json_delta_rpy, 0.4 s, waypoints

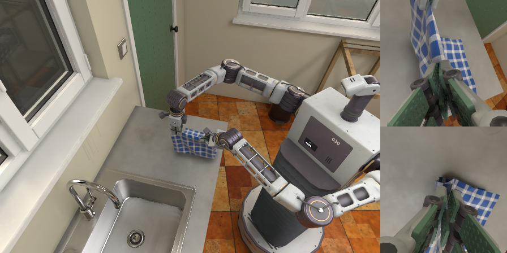R 587 -477 1095, 0 -5 -100, -73 -68 3, 5. L 489 -351 1101, 2 -68 -73, -63 -58 52, 3. Camera 974 276 2090, -35 -56 -75, -85 52 1

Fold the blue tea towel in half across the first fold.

{"right": {"position": {"x": 48.6, "y": 43.4, "z": -63.5}, "rotation": {"roll": -3.2, "pitch": 5.3, "yaw": -0.2}, "grip": 0.04}, "left": {"position": {"x": 44.0, "y": 39.2, "z": -61.5}, "rotation": {"roll": 4.4, "pitch": -4.1, "yaw": -0.2}}}
